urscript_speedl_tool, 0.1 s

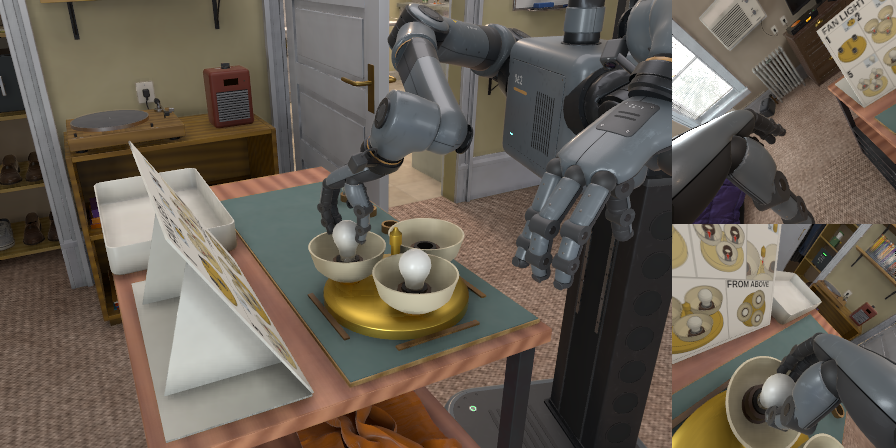R 5 390 842, 0 100 0, -67 0 74, 42, tips 17 16 124, 26 76 125, 6 75 125, -14 42 57. L 218 241 473, 0 100 0, 88 0 47, 96, tips 17 13 122, 29 -106 123, 6 -107 125, -18 -107 121. Camera 518, -1 41 91, 100 3 0

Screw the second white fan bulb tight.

speedl(in_tool([0.001, -0.001, 0.005, 0.00, 0.00, -0.31]), a=5) # right
rq_move(134) # right
set_thumb([0.000, 0.000, 0.000]) # right
set_index([0.001, 0.022, 0.006]) # right
set_middle([0.000, 0.000, 0.000]) # right
set_ring([0.000, 0.000, 0.000]) # right
speedl(in_tool([0.000, 0.000, 0.000, 0.00, 0.00, 0.00]), a=5) # left
rq_move(0) # left
set_thumb([0.000, 0.000, 0.000]) # left
set_index([0.000, 0.000, 0.000]) # left
set_middle([0.000, 0.000, 0.000]) # left
set_ring([0.000, 0.000, 0.000]) # left
